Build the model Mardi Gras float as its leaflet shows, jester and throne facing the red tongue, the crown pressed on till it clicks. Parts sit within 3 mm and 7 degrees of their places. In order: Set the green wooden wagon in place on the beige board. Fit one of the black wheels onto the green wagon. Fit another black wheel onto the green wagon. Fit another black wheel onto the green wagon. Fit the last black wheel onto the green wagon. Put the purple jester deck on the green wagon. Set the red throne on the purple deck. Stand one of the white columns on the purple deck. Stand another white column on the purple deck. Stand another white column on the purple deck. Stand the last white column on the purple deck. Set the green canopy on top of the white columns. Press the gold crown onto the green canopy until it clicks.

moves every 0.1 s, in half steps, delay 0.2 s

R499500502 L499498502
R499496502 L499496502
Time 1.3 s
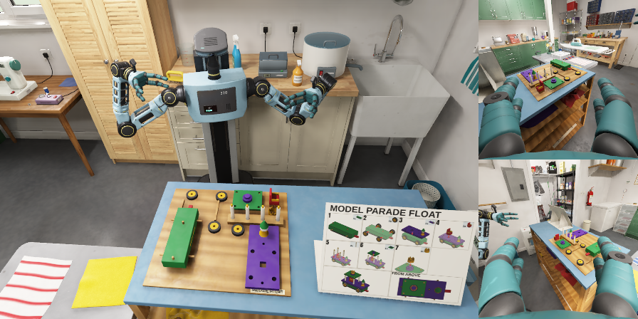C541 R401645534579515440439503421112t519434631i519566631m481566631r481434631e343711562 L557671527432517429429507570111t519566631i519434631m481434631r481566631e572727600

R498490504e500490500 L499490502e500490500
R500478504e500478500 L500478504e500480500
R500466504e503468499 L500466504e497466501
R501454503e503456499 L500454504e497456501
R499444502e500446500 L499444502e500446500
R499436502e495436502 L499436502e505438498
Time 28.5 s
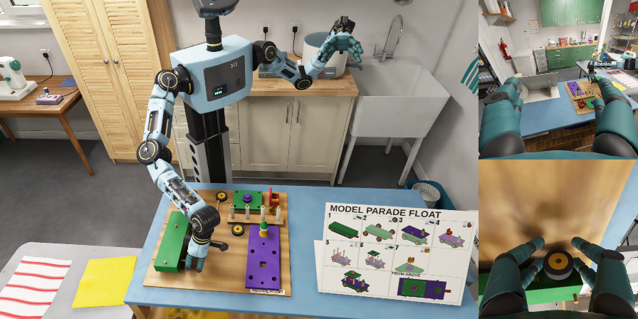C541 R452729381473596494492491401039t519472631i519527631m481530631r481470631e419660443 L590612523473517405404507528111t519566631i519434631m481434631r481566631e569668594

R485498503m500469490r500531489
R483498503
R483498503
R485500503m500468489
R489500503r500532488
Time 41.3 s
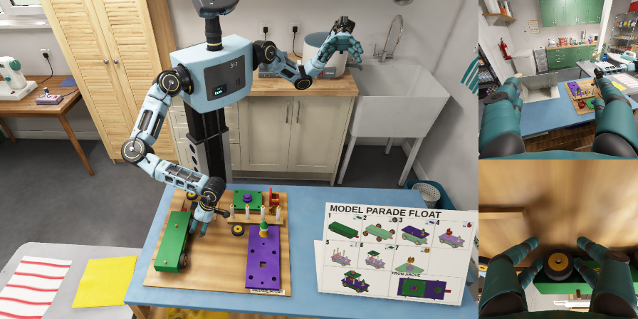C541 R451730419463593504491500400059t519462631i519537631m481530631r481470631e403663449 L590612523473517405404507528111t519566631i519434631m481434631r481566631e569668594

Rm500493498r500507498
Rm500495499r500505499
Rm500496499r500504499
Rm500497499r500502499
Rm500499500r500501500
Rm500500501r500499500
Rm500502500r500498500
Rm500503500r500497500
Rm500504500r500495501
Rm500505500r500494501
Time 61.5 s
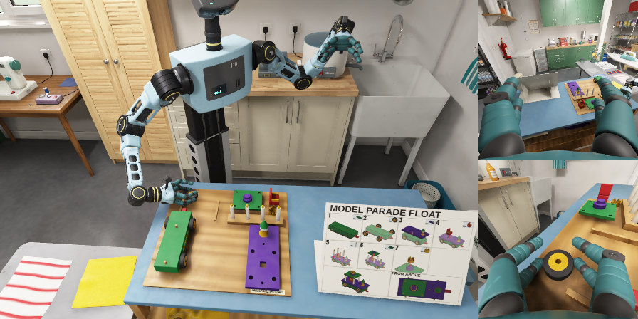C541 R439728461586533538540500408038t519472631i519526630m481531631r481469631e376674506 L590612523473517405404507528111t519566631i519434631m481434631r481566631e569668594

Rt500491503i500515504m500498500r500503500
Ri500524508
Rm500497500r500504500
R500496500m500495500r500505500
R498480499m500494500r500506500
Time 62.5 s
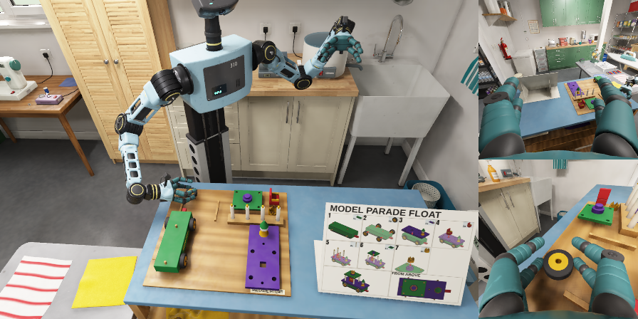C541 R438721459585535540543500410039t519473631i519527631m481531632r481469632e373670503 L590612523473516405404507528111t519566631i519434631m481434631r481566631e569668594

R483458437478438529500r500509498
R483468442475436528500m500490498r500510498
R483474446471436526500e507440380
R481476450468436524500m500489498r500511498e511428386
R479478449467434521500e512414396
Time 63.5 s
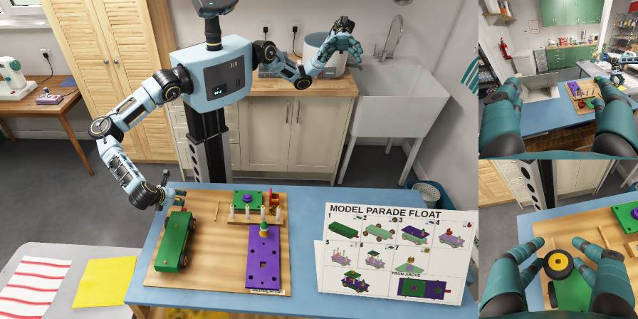C541 R429707435514578561597500478039t519472631i519528631m481530631r481470631e376646460 L590612523474517405404507528111t519566631i519434631m481434631r481566631e569668594

R470492449461434498500
R471494447461434493500m500485497r500515497
R469496446461434489500e483450503
R469498446463434485500m500485496e479468514
R469500446463434484500m500484496r500516496
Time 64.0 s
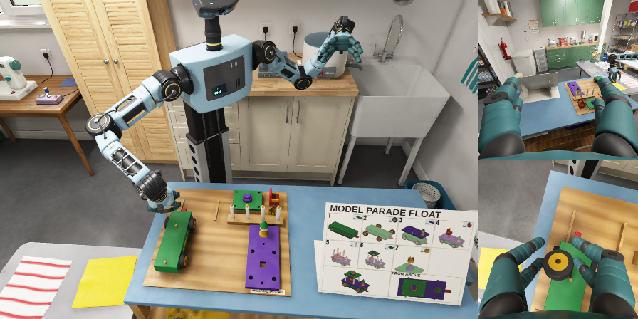C541 R422706423490593537596500527039t519472631i519528631m481530631r481470631e375639457 L590612523473517405404507528111t519566631i519434631m481434631r481566631e569668594

R468500443467436481500r500517496
R465504442469436477500m500483496
R464506439470436476500
R464512439473436473500r500518496
R464516439477438470500m500482495
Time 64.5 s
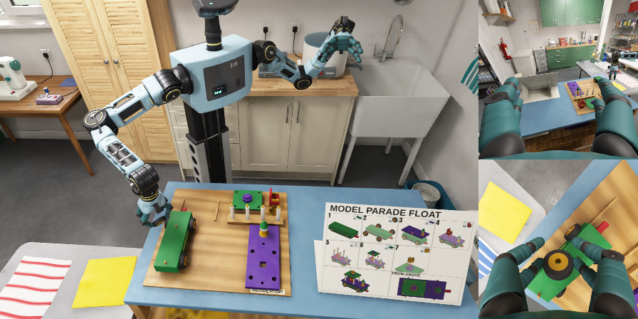C541 R416706409494600508572499569039t519472631i519528631m481530631r481470631e371645465 L590612523473517405404507528111t519566631i519434631m481434631r481566631e569668594

R466522438481438468500r500519495
R467528436481440466500m500481495
R470538435486442466500r500520495
R472550436490448468500m500481495
R476564445492462476500m500480495r500521495
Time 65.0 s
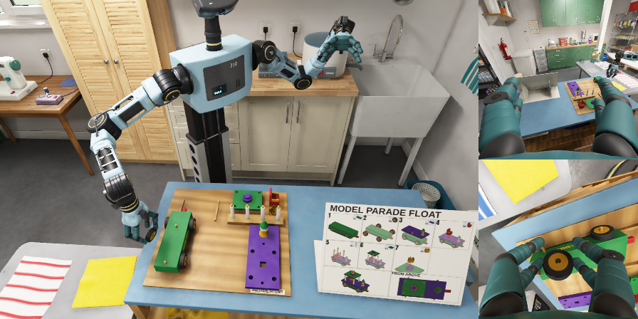C541 R410710396515599495536499593039t519472631i519528631m481530631r481470631e370649468 L590612523473517405404507528111t519566631i519434631m481434631r481566631e569668594

R481574459495476484500
R489574477r500522494
R496564491497496496500m500479494
R501542498
Rm500478494r500523494
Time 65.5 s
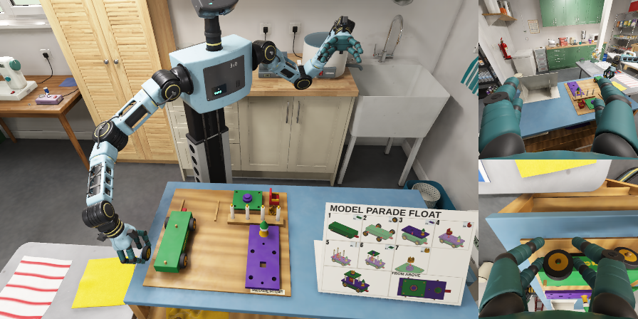C541 R406725385533594498508500600039t519472631i519528631m481530631r481470631e379655460 L590612523474517405404507528111t519566631i519434631m481434631r481566631e569668594

hold
hold
Rm500477494r500524493
hold
R503502504r500525493
R504506505499502497500m500476493
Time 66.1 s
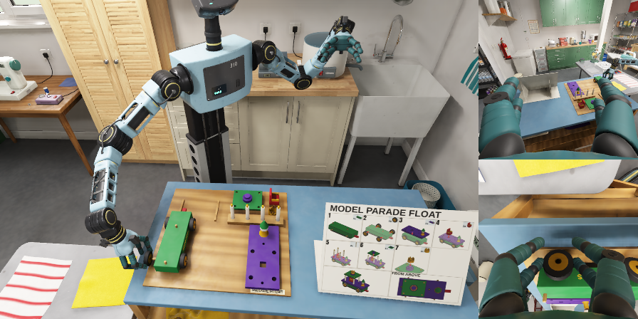C541 R406729385533594497509500600039t519472631i519528631m481530631r481470631e381657460 L590612523473517405404507528111t519566631i519434631m481434631r481566631e569668594

R509506505
R512502504m500475493r500526492
R513500502
R513498500
R513498500m500474493r500527492
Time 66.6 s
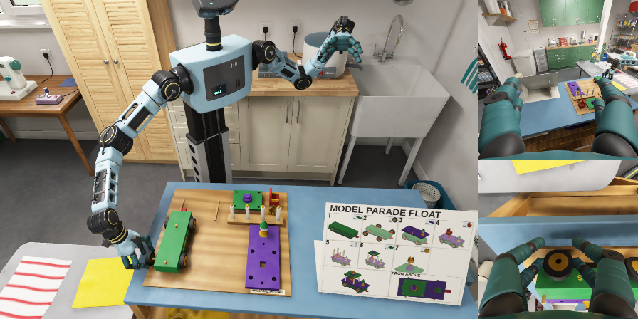C541 R408730385534594496509500600039t519472631i519528631m481530631r481470631e381657461 L590612523473517405404507528111t519566631i519434631m481434631r481566631e569668594

R513498500
R515500501m500473492
R515500501r500528491
R515500501
R513500500
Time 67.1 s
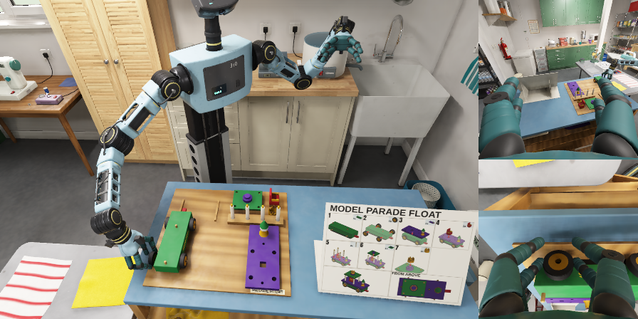C541 R411729385534594496510500600039t519472631i519528631m481530631r481470631e382658460 L590612523473517405404507528111t519566631i519434631m481434631r481566631e569668594

R511500501m500472491r500529491
hold
hold
Rm500471491r500530490
hold
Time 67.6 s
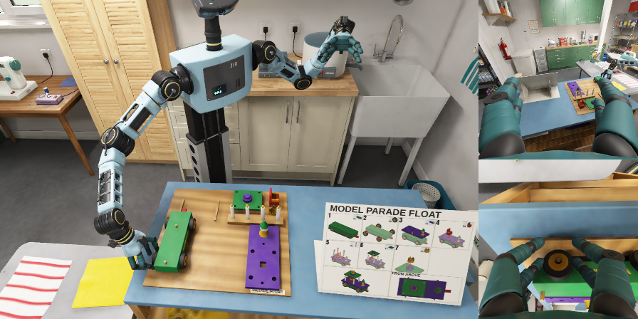C541 R413729384534594496509501600039t519472631i519528631m481530631r481471631e382658460 L590612523473517405404507528111t519566631i519434631m481434631r481566631e569668594

Rt500497500i500503500m500473491r500527491
Rt500488500i500511500m500482494r500519494
Rt500489500i500511500m500484495r500517495
Rm500486495r500515495
Rm500487496r500514496
Rm500489497r500512496
Rm500490498r500511497
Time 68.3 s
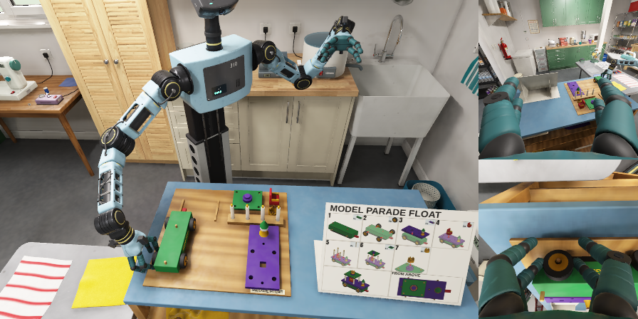C541 R413730384534594496509500600061t519461631i519538631m481530630r481470631e382658460 L590612523473517405404507528111t519566631i519434631m481434631r481566631e569668594

Rm500492499r500509498
Rm500493499r500507498
Rm500495499r500506499
Rm500496499r500504499
Rm500498500r500503500
Rm500499500r500501500
Rm500501500r500500501
Rm500502500r500498500
Rm500503500r500497500
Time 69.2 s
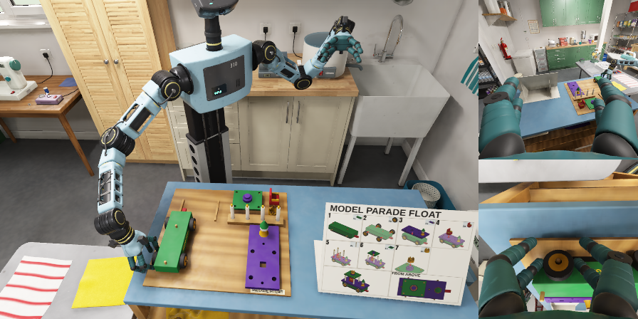C541 R413730384534594496509500600061t519461631i519538631m481532630r481469630e382658460 L590612523473517405404507528111t519566631i519434631m481434631r481566631e569668594

Rm500504500r500496500
Rm500505500r500495500
Rm500505500r500495500
hold
hold
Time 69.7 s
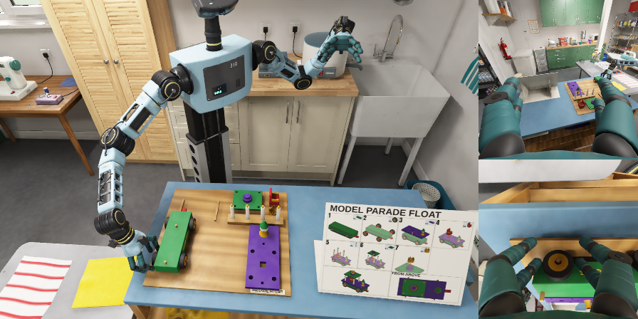C541 R413730384534594496509500600061t519461631i519538631m481537630r481464631e382658460 L590612523473517405404507528111t519566631i519434631m481434631r481566631e569668594

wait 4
R499488502
R499472502
R499450502
R499430502
R501422503
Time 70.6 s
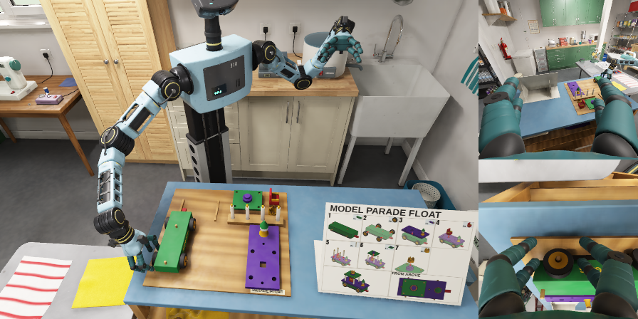C541 R413728384534594496510500600061t519461631i519538631m481539630r481462630e382658460 L590612523473517405404507528111t519566631i519434631m481434631r481566631e569668594

R501424503
R501444503
hold
R499488502
hold
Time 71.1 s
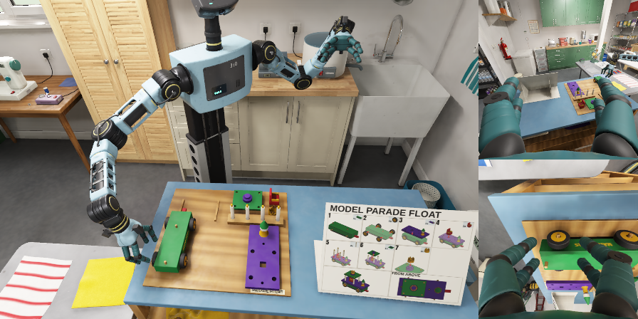C541 R413713384534594496510501600061t519461631i519539631m481539630r481462630e377650460 L590612523473517405404507528111t519566631i519434631m481434631r481566631e569668594

hold
hold
B502504496
B507513487
B514525475
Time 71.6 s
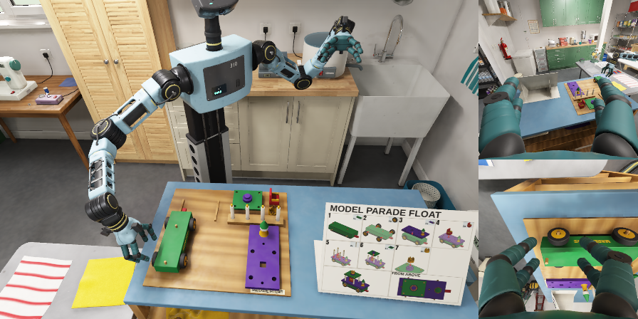C541 R413712384534594496509500600061t519461631i519539631m481539630r481462630e377650461 L590612523473517405404507528111t519566631i519434631m481434631r481566631e570668594

B521536464
B527545455
B530552449
B532555446
B533554446
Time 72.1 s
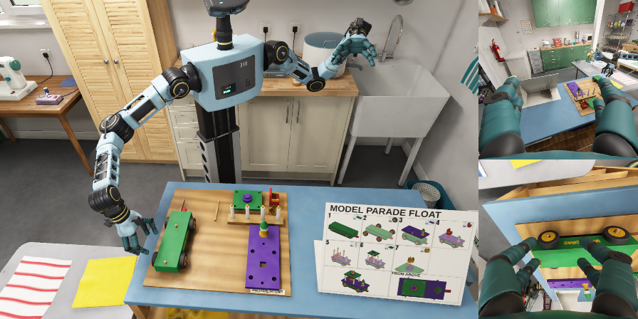C541 R413712394533594492521501598061t519461631i519539631m481539630r481462630e388650475 L605612510462516409408507539111t519566631i519434631m481434631r481566631e597668581

B531551448
B527546453
B522538462
B516528472
B509516484
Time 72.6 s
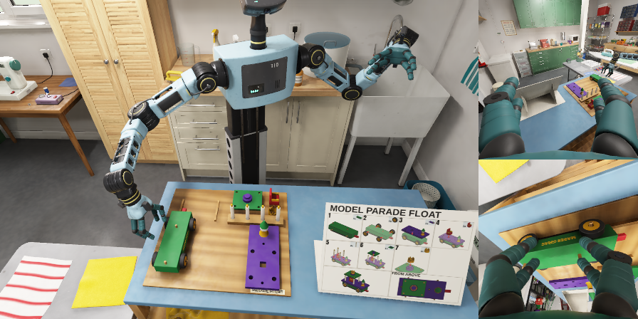C541 R416712406531594487538501593061t519461631i519539631m481539630r481462630e402650490 L625613488447517417416507554111t519566631i519434631m481434631r481566631e625668563

hold
hold
hold
hold
hold
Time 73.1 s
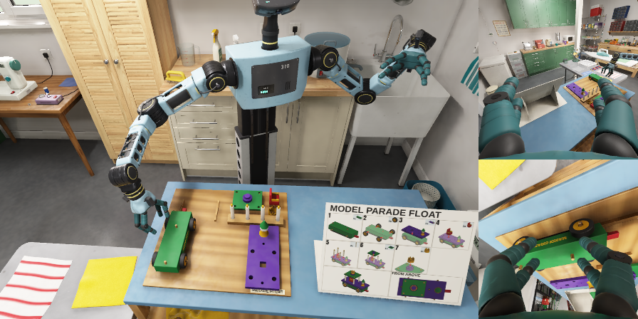C541 R416712410531594485543500590061t519461631i519539631m481539630r481462630e408650494 L629612481443517420419507559111t519566631i519434631m481434631r481566631e634668555

hold
hold
hold
hold
hold
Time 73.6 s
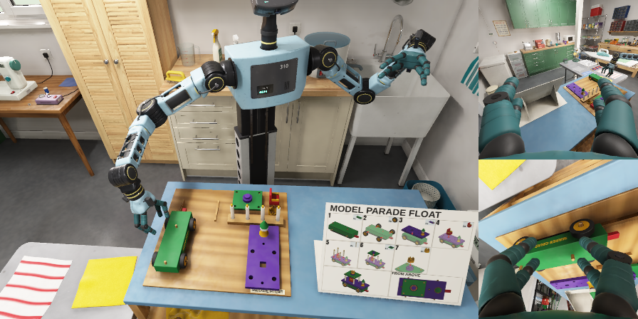C541 R416712410531594485543500590061t519461631i519539631m481539630r481462630e408650494 L630613480443517420419507559111t519566631i519434631m481434631r481566631e634668555

hold
hold
R511482501t500490500i500510500m500510500r500489500
R525468499t500478500i500522500m500522500r500477500
R555460494501506503500t500475500i500526500m500526500r500474500
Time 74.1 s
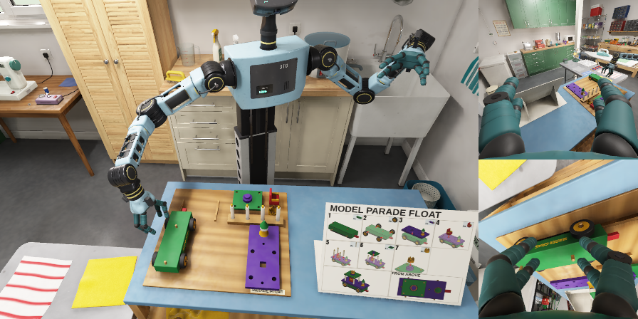C541 R416712410531594485543500590061t519461631i519539631m481539630r481462630e408650494 L630612480443517420419507559111t519566631i519434631m481434631r481566631e634668555

R584464489503514504500t500483500m500520500r500480500
R609472484504528506500t500491500
R622480481505540507500t500497500
R626486481506548510500
R626490481509552509500
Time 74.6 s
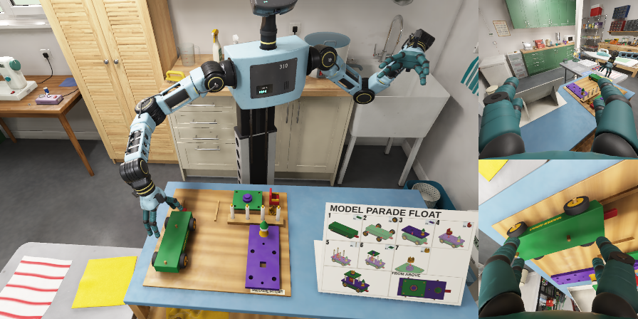C541 R431705408526595484552500585112t519434631i519565631m481565631r481434631e408648492 L629612480443517420419507559111t519566631i519434631m481434631r481566631e634668555

R626492481509554509500
R627494480512554508500
R628496478512556508500
R631498477512556508500
R630500479512556506500
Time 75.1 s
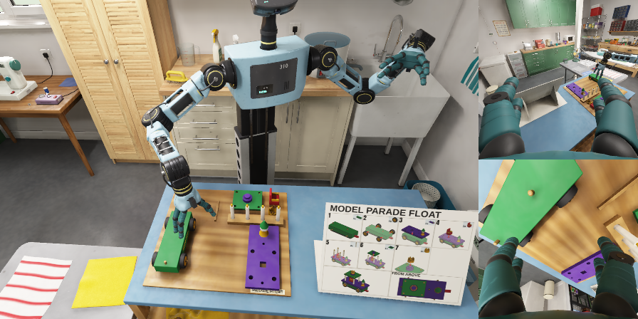C541 R456704404513598484578500562112t519434631i519566631m481566631r481434631e416656483 L629612480443517420419507559111t519566631i519434631m481434631r481566631e634668555

R630504479512554506500
R627508480513554505500
R627514480514554503500
R625522479513552500500
R623532479512548499500
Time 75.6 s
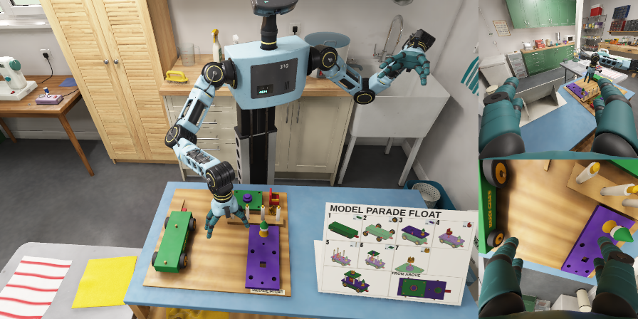C541 R487705399502600492598500521112t519434631i519566631m481566631r481434631e446664464 L630612480443517420419507559111t519566631i519434631m481434631r481566631e634668555

R607546483507536499500
R585558487504522500500
R553562493
R525556499
R506538501
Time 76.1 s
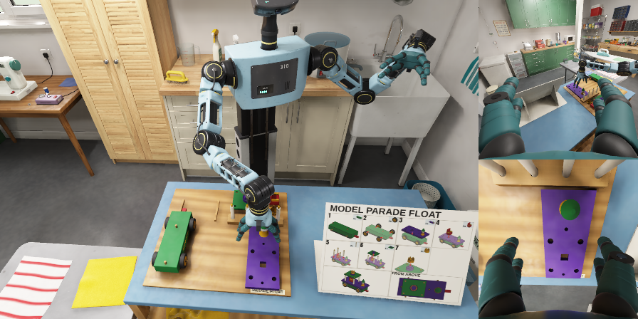C541 R511714395499600501600501493112t519434631i519566631m481566631r481434631e469663459 L630613481443517420419507559111t519566631i519434631m481434631r481566631e634668555

hold
hold
hold
hold
hold
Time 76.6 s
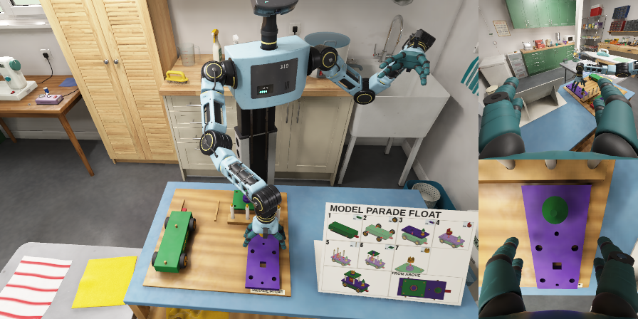C541 R513720395500600500600500492112t519434631i519566631m481566631r481434631e471663459 L630612481443517420419507559111t519566631i519434631m481434631r481566631e634668555

hold
R495500502
hold
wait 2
R495514502
R495528502498502499500
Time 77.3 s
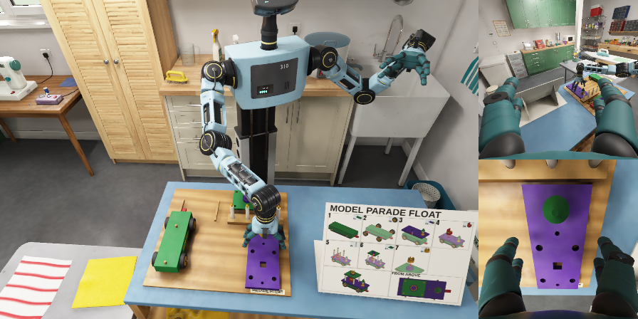C541 R512720395500600500600500492112t519434631i519566631m481566631r481434631e470663459 L630612481443517420419507559111t519566631i519434631m481434631r481566631e634668555

R492544503
R495550502
R495544502
R496534503
R496520503
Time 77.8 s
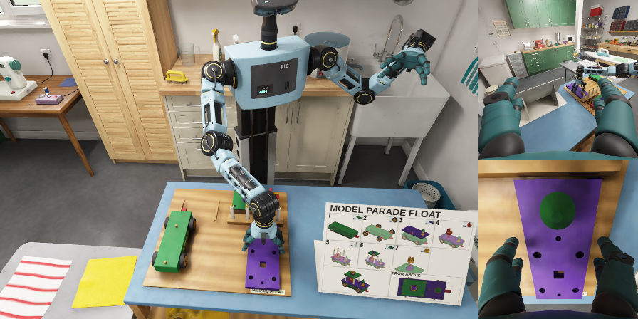C541 R512729395500600500600500491112t519434631i519566631m481566631r481434631e472665460 L630612481443517420419507559111t519566631i519434631m481434631r481566631e634668555

hold
hold
Rt500505500i500494500m500495500r500505500
hold
R497498501501500498500m500495500r500505500
Rt500499500i500501500m500500501r500505500
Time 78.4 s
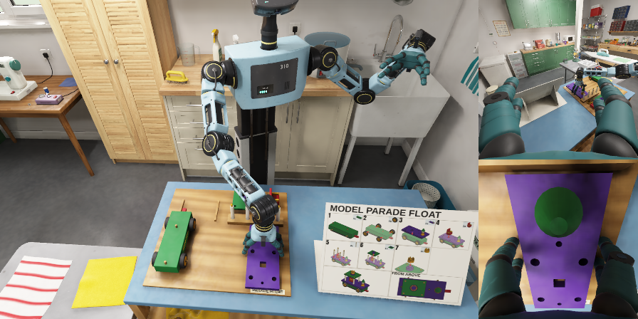C541 R512732395500600500600500491111t519436631i519564631m481564631r481436631e473665461 L630612481443517420419507559111t519566631i519434631m481434631r481566631e634668555

Rt500511503i500482504m500482504r500517504
Rt500525504i500462504m500462504r500536504
Rt500535502i500446498m500446498r500553499
Ri500447498m500447498
Rm500447498
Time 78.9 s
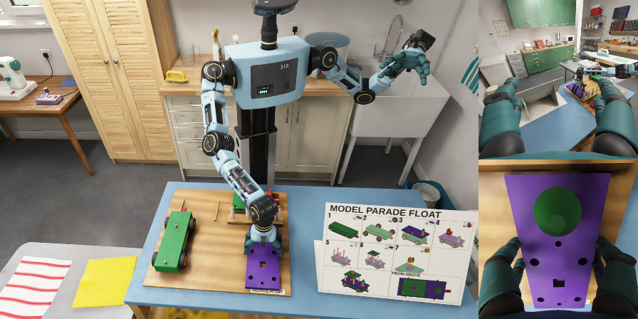C541 R512731395501600500600499491105t519440632i519561631m481561632r481440632e473665460 L630612481443517420419507559111t519566631i519434631m481434631r481566631e634668555

hold
hold
R499478502
R496454503
R492418503i500449498m500449498r500550498
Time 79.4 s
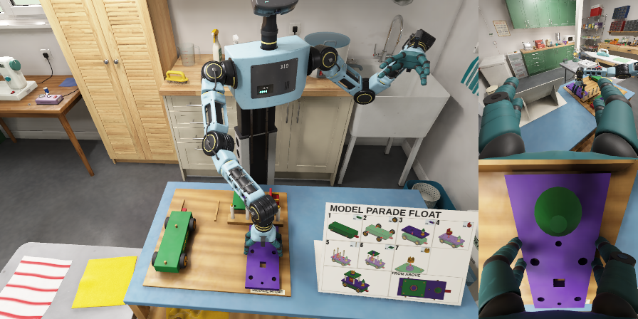C541 R512731395501600500600499491104t519441632i519561631m481561632r481441632e472665460 L630612481443517420419507559111t519566631i519434631m481434631r481566631e634668555

R484392505
R465372507
R443368511
R411382515t500531503m500449499r500549499
R386404521
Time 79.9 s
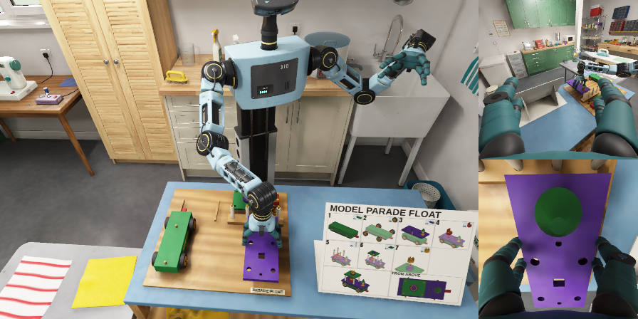C541 R508712395501600499600499491104t519441632i519561631m481561632r481441632e464663459 L630612481443516420419507559111t519566631i519434631m481434631r481566631e634668555

R364432525e387476514
R351454527e373464525
R346474529t500532502i500448498m500448498r500550498e375466538
R343490530e388472548
R346504529
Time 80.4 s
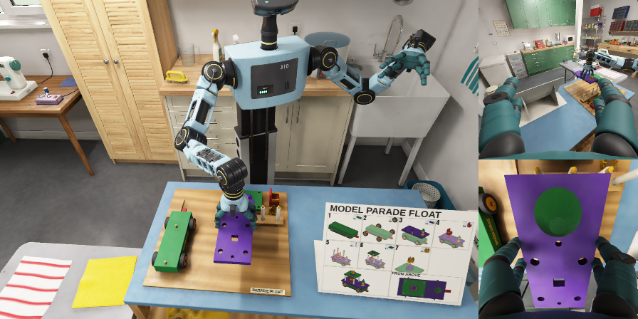C541 R486695398501600499600499491104t519441632i519561631m481561632r481441632e445660462 L630613480443516420419507559111t519566631i519434631m481434631r481566631e634668555

R346514529
R349526528
R353538528
R373556525
R397568522
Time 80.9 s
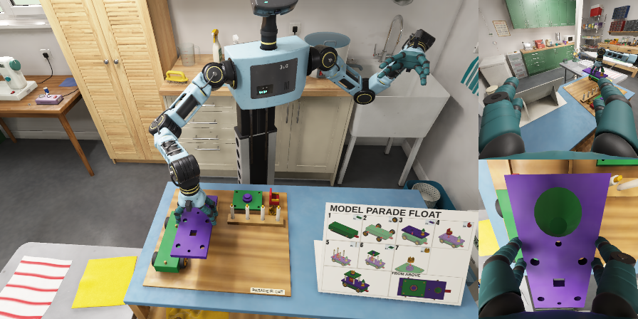C541 R450698404502600500600498492104t519441632i519561631m481561632r481441632e419653477 L630612480443517420419507559111t519566631i519434631m481434631r481566631e634668555

R434568516
R466558510
R488536505
hold
R501502503
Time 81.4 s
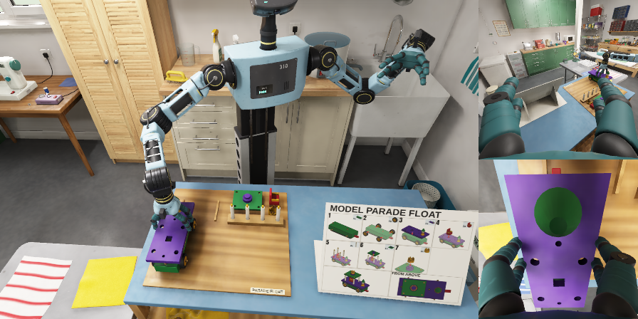C541 R432712407502600500600498491104t519441632i519561631m481561632r481441632e415653482 L629612480443517420419507559111t519566631i519434631m481434631r481566631e634668555

Ri500449498r500549498
hold
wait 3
R504496502
hold
hold
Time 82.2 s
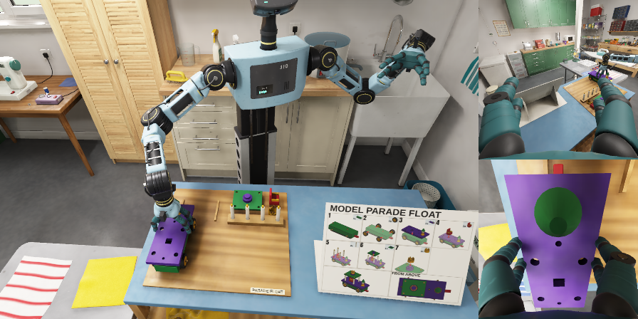C541 R432713407501600500600499491104t519441632i519561631m481561632r481441632e415653482 L629612480443517420419507559111t519566631i519434631m481434631r481566631e634668555

hold
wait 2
R500502504
R500504504498500499500
R501508503
R499510502
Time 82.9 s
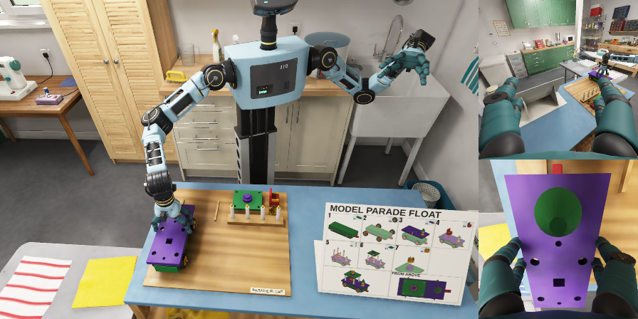C541 R432714407501600500600499491104t519441632i519561631m481561632r481441632e415653482 L629612480443517420419507559111t519566631i519434631m481434631r481566631e634668555

R499512502
R499512502
R501510503
R501510503
R501510503
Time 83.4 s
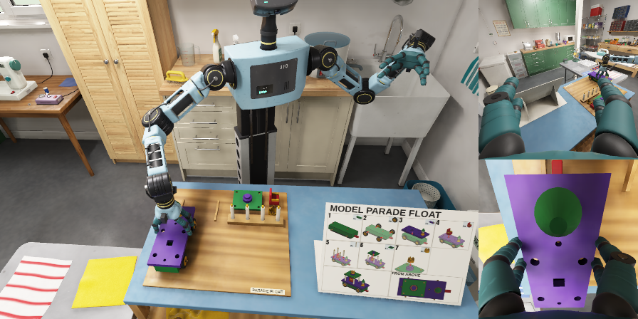C541 R432716407502600499600498491104t519441632i519561631m481561632r481441632e415654482 L629612480443517420419507559111t519566631i519434631m481434631r481566631e634668555

R501510503
Rr500548499
hold
hold
hold
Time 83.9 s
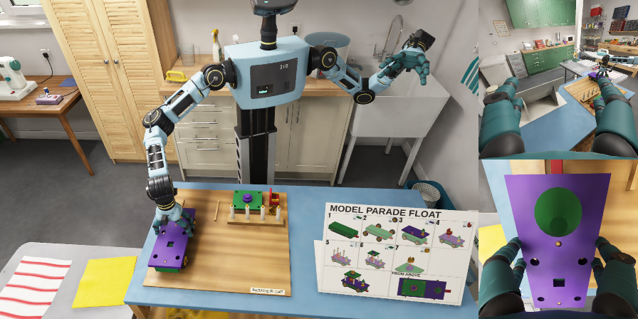C541 R432718407501600499600499491104t519441632i519561631m481561632r481441632e416655482 L630612481443517420419507559111t519566631i519434631m481434631r481566631e634668555

R499498502
hold
hold
hold
Rt500527503i500456501m500456501r500541501
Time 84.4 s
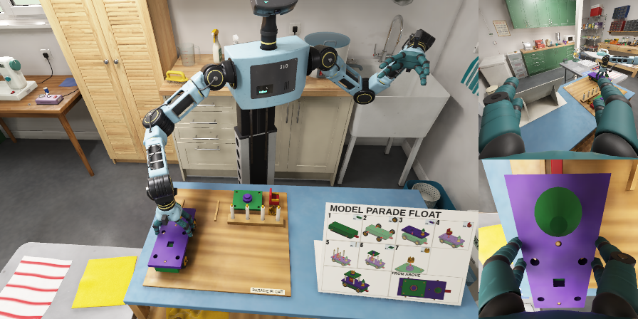C541 R432718407501600499600499491104t519441632i519561631m481561632r481441632e416655482 L630612480443517420419507559111t519566631i519434631m481434631r481566631e634668555

Rt500511502i500482503m500482503r500517503
Rt500499500i500501500m500501500r500499500
Rt500497500i500503500m500503500r500497500
Rt500496500i500504500r500496500
hold
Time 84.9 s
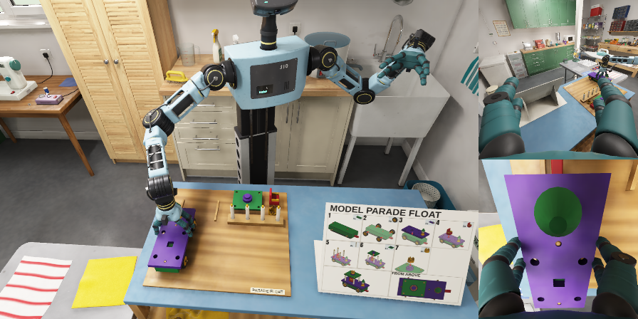C541 R432718407501600499600499491109t519438631i519563631m481563631r481438631e416655482 L630612480443517420419507559111t519566631i519434631m481434631r481566631e634668555

hold
hold
hold
hold
hold
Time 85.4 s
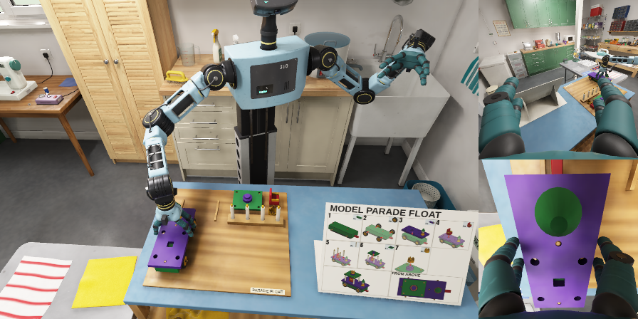C541 R432718407501600499600499491112t519435631i519566631m481564631r481435631e416655482 L630612480443517420419507559111t519566631i519434631m481434631r481566631e634668555

hold
hold
R501484503
R501462503t500502500i500496500m500497500r500503500
R504426505t500512500i500488500m500489500r500511500
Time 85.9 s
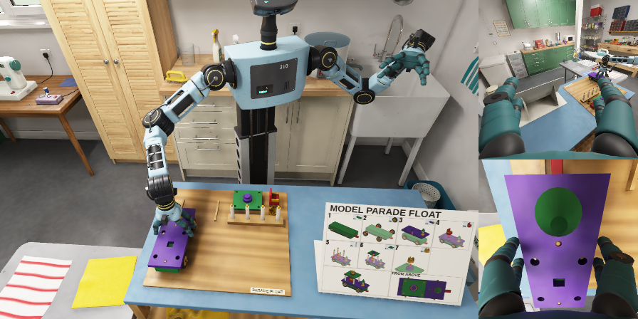C541 R432718407501600499600499491112t519435631i519566631m481564631r481435631e416655482 L630612480443517420419507559111t519566631i519434631m481434631r481566631e634668555

R506398505500504500500i500488500
R518380509503518499500t500511500i500489500m500490500r500510500
R529374513505536498500t500510499i500489499m500490499r500510499
R543386517508554497500t500511500i500489500m500490500r500510500
R551404519511564497500t500511500i500488500m500490500r500510500e510484476
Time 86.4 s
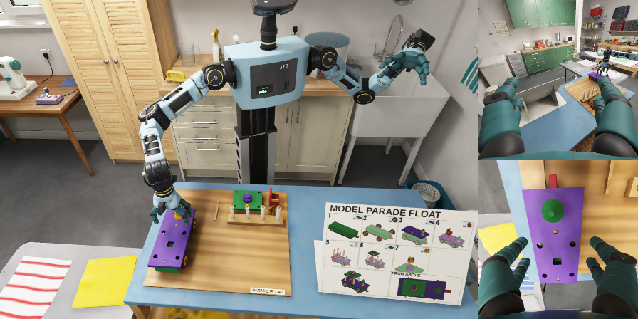C541 R435697408501600500598499482086t519450631i519552631m481552632r481448632e413648482 L629612481443517420419507559111t519566631i519434631m481434631r481566631e634668555

R561426522511570497500t500511500i500488500m500489500r500511500e507476477
R565442522510572494500t500505500i500495500m500489500r500511500e502466479
R570456525510574494500t500505500i500495500m500496500r500504500e504480484
R574468527509574491500i500496500m500496500r500504500e513504484
R578478528507574490500t500504499i500494499m500496499r500504499
